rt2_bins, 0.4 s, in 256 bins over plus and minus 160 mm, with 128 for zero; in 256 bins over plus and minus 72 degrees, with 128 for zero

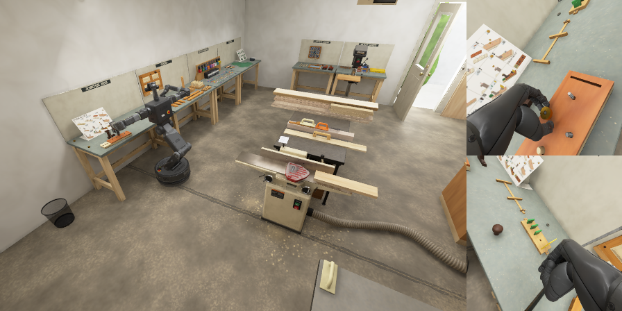R 336 -430 1067, 0 0 -100, 88 47 0, 0, tips 21 44 80, 17 48 125, 6 44 75, -10 40 67, -22 38 60. L 384 394 905, -1 0 -100, -85 52 1, 29, tips 15 -25 124, 24 -69 126, 6 -68 125, -10 -42 61, -22 -41 55. Base. Camera -1996 1817 2289, 37 -71 -59, -89 -45 -1

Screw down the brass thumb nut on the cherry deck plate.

0 128 128 128 128 128 128 255 128 128 128 128 128 128 128 128 128 128 128 128 128 128 128 128 127 128 128 128 178 177 128 128 128 128 128 128 128 127 128 128 128 130 128 128 129 128 128 128
